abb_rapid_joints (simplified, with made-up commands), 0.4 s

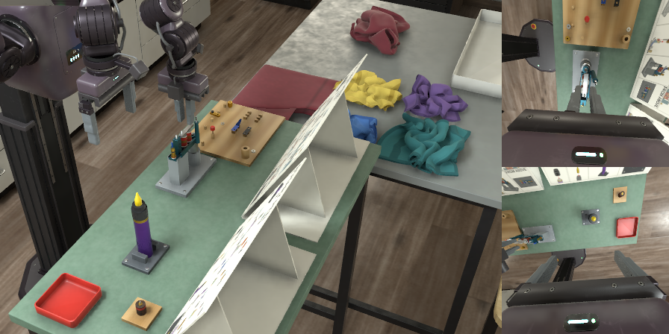R joints 164 36 -146 101 -84 51 128, 442 -290 327, 0 0 -100, 0 -100 0, 110. L joints 127 6 -113 97 -67 34 -89, 440 -25 172, 0 0 -100, 100 1 0, 16. Torso joints 751. Base. Camera 1134 -1083 1047, -34 69 -63, 90 44 0
T_ROB_R: MoveAbsJ [163.6,35.8,-145.5,100.6,-84.4,51.2,128.4], v10, fine, tool0;
T_ROB_R: g_MoveTo 110.0;
T_ROB_L: MoveAbsJ [127.0,6.1,-113.1,97.0,-67.0,34.2,-88.9], v10, fine, tool0;
T_ROB_L: g_MoveTo 15.7;
Set_torso [751.0];
Set_base [0.0,0.0,0.0];

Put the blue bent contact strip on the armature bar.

T_ROB_R: MoveAbsJ [163.4,35.6,-145.4,100.4,-84.4,51.3,128.5], v10, fine, tool0;
T_ROB_L: MoveAbsJ [130.7,13.4,-114.2,100.6,-69.4,36.2,-93.6], v150, fine, tool0;
T_ROB_L: g_MoveTo 22.7;
Set_base [0.0,0.1,0.0];
